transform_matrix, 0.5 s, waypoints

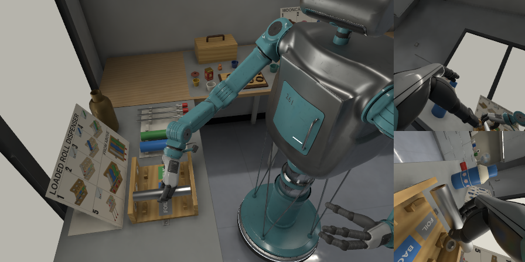R 617 -15 891, 50 -3 -87, 25 96 11, 30, tips 15 25 124, 22 69 126, 4 70 125. L 268 320 1063, 61 -79 -7, -73 -53 -43, 96, tips 15 12 123, 21 -106 124, 4 -106 125. Base. Camera 650 472 1660, -24 -66 -71, -93 37 -4
right matrix: -0.831 0.248 0.498 0.617 0.268 0.963 -0.033 -0.015 -0.487 0.106 -0.867 0.891; gripper: 0.030; thumb: 0.015 0.025 0.124; index: 0.022 0.069 0.126; middle: 0.004 0.070 0.125
left matrix: -0.298 -0.730 0.615 0.268 -0.312 -0.534 -0.786 0.320 0.902 -0.426 -0.069 1.063; gripper: 0.096; thumb: 0.015 0.012 0.123; index: 0.021 -0.106 0.124; middle: 0.004 -0.106 0.125
base: 0.000 0.000 0.000

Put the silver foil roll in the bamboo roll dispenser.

right matrix: -0.830 0.248 0.499 0.617 0.268 0.963 -0.032 -0.014 -0.489 0.107 -0.866 0.835; gripper: 0.015; thumb: 0.016 0.037 0.122; index: 0.021 0.060 0.124; middle: 0.004 0.065 0.123
